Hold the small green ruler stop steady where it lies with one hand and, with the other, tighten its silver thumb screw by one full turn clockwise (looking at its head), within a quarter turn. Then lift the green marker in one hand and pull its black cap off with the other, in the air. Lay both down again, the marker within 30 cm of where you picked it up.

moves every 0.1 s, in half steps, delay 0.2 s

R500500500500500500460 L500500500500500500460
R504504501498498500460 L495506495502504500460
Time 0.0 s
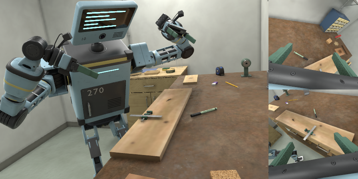C514 R458526447578557526532498405110e366554448 L558508509532545416420466451110e578528606

R510510506492494502460 L486514485505510497460
R521522511487488505460 L472530470511520493460
R535534516481482507460 L458546455517528492468
R544544520480480509460 L448558447519532491500
R544548520480482509473 L442564446519532491500
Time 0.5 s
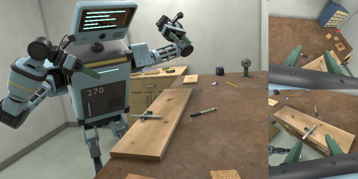C514 R464532450573563527543489410042e371554448 L551515501521552417411475462044e576522607

R544548520479482507500 L440568447516532490500
R542550521479480507500 L439570451516534490500
R542550521479480507500 L438572457519534491500
R542552519479480507500 L439574461519532491500
R539554517480480509500 L439576467516532490500
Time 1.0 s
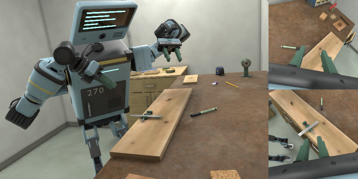C514 R476545456563573526559476423022e381556447 L535535488502565424401488488044e572499599

R539556515480482509500 L438580474516534490500
R536556514479482507500 L438582480519534491500
R534558514479480507500 L439584488519534491500
R529560511479480507500 L441582496519534491500
R527560510477480508500 L443582503519532491500e489496412
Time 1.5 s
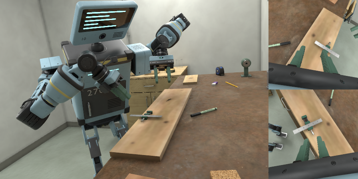C514 R485560459554582521573468440022e391558448 L520555482488576436401497515044e567486577

R520554507479482507500 L449574508516532490500e502518421
R515546504481484507500 L460564512517530492500e512536438
R509534502485488506500 L472546513513522495500e510532456
R505520503493492504500 L484526510505512497500e505516476
R502510501 L491512504
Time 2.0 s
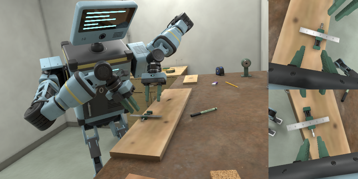C514 R490573461545588514584464459022e396560449 L507574485479586454409500541044e567490558

R500506500500500500500
hold
L500500500
R500498502500500500497
R503502503 L498504499
R509510504 L494510493e503512485
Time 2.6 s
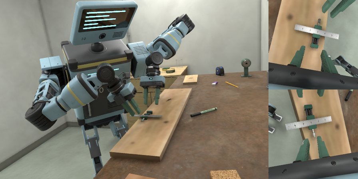C514 R491575461544589513584464460022e396560449 L506575485479586454410500543044e568491556

R514518505 L491520488e506526474
R518526508 L489526482502500500500e509534467
R518528508 L489528482e509536467
R514522507 L492524485e506530474
R509516504 L494518491e504520483
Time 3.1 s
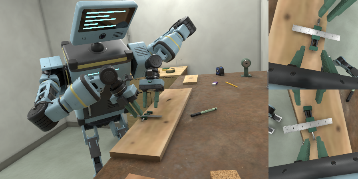C514 R494579463544589513584464460019e399562451 L504580482479587455410500543044e569498549

R506512501 L497510495
L499506496
R500502500
hold
L500500502500498500460
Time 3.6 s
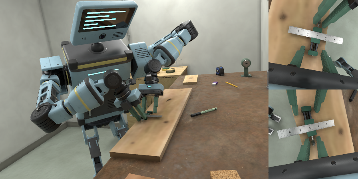C514 R496583464544589513584464460019e400564451 L503583480479587455410500543044e569500546

L500500502500498500460
L500500500500500500460
hold
hold
L500504500
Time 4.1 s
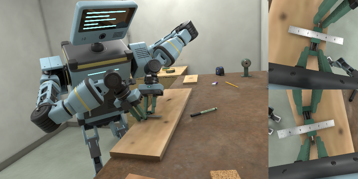C514 R496583464544589513584464460019e400564451 L503583480479587455409500542024e569501546

L500506500
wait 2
R502502500508500515481
R502504500513500530500
R502502500516500533500
R500500500517500535500
R502500500517500535500
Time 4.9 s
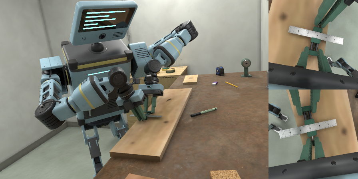C514 R496583464528594521589482458009e407559452 L503583480479587455409500542025e569501546

R502500501517500535500e554452510
R502500501516500533500e549440509
R502500501516500533500e551440514
R502500501516500533500e561450524
R502500501516500531500e561458533
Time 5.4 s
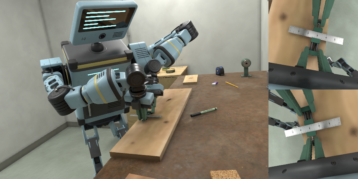C514 R496583463493592538588524459009e422545455 L503583480479586454409500542024e569501546

R502500501509500519500
R502500501500500502510
R502500500492500485506e470488478
R502500500487500470500
R500500500483500465500
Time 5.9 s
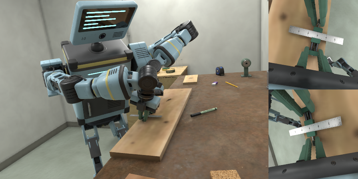C514 R496583464488591539587528459015e428539458 L503583480479587454409500542024e569501546

R500500500483500463500
R500500500483500465500e431504471
R500500498485500464500
R500500498485500464500
R498502499483502465500
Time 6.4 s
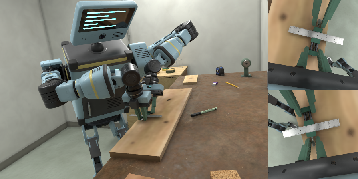C514 R496583464521595524590491458015e409540449 L503583480479587454409500542024e569501546

R500500500483500465500
R500500500486500468500
R500500500491500480500
R500500500497500495485
R502502500508500515500
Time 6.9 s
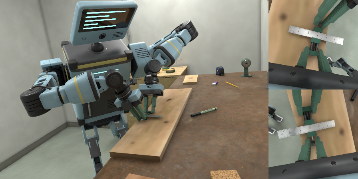C514 R496583464545588513584463460015e395544446 L503583480479587455409500542024e569501547

R503500497515500529500
R502502500517500535500
R502502500517500535500
R502502500517500537500
R502502500517500535500
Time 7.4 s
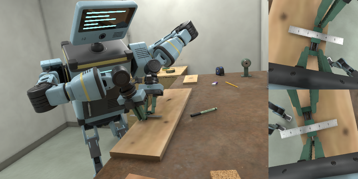C514 R496583464522594524590490458009e406541448 L503583480479587454409500542024e569501546

R502502500517500535500
R502502500517500535500
R502502500517500535500
R502502500514500534500
R500502500509500520500
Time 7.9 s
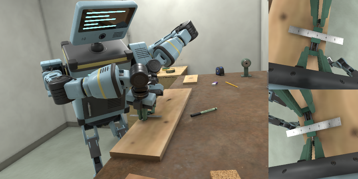C514 R496583464490591539587527459009e425538456 L503583480479587455409500542024e569501546

R500502500501500504510
R500502500492500485506
R500500500487500470500
R500500500485500464500
R500500498483500465500
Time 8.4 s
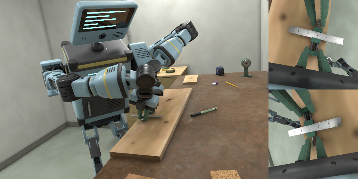C514 R496583464492592537588524459015e424538455 L503583480479587455409500542024e569501546

R500500500483500465500
R500498500483500465500
R500500500483500465500
R500502500483500465500
R500502498485500464500
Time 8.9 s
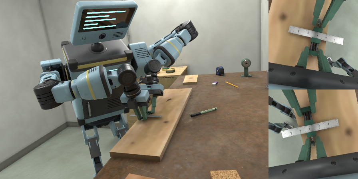C514 R496583464524594522590487458015e406540448 L503583480479587455409500542024e569501546

R500500498486500468500
R500500500491500481500
R500500500499500494485
R502500500507500513500
R502500500513500530500
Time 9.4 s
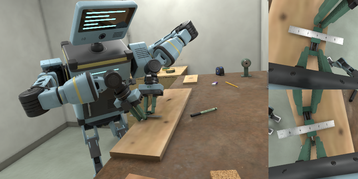C514 R496583464543589514585465460009e395544446 L503583480479587455409500542025e569501546

R502500500517500535500
R502500500517500535500
R500500500517500535500
R502500500517500535500
R502500500517500535500
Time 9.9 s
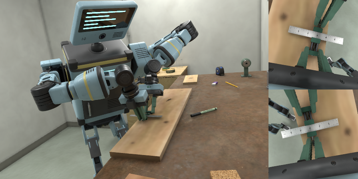C514 R496583464512595529591501458009e410540449 L503583480479587454409500542024e569501546

R502500500517500535500
R502500500515500536500
R502500500514500532500
R500500502509500519500
R500500500501500504510
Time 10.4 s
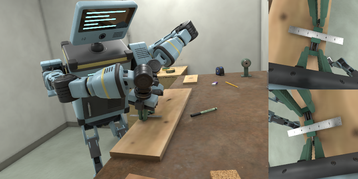C514 R496583463483589542585535460009e429537458 L503583480479587455409500542024e569501546

R500502500492500485506
R500502500487500470500
R498500499485500464500
R500498500483500465500
R500500500483502465500
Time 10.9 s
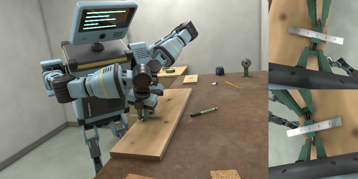C514 R496583464502594533590513458015e420538453 L503583480479587455409500542024e569501546

R500500500483502465500
R500500498483500465500e438506480
R500500500483500465500
R500502500485500464500
R500502500486500468500
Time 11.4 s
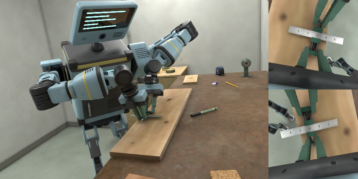C514 R496583464531593519589479458015e402540447 L503583480479587455409500542024e569501546

R500500498491500480500
hold
hold
R502502500508500517485
R500502500514500532500
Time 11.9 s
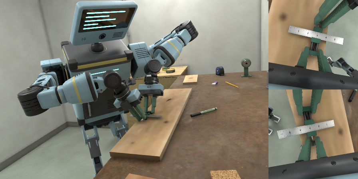C514 R496583464545588513584463460015e394543445 L503583480479587455409500542024e569501546

R502502501517500535500
R502500501517500535500
R502500501517500535500
R502500501517500535500
R502502501517500535500
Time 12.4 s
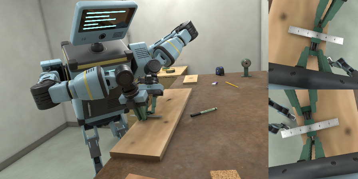C514 R496583464515595527591497458009e410539449 L503584480479587454409500542025e569501546

R502502500517500535500
R502502500517500535500 L500506500
R502502500516500531500
R502502501509500519500
R502502501501500504510
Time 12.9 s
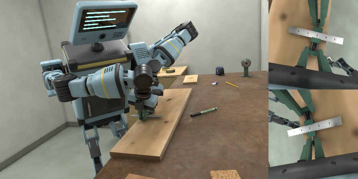C514 R496583463483589542585535460009e429537458 L503584480479587455409500542024e569501546

R500502500492500485506
R502502500487502470500
R500502498483500465500
R500500498483500465500
R500500500483500465500
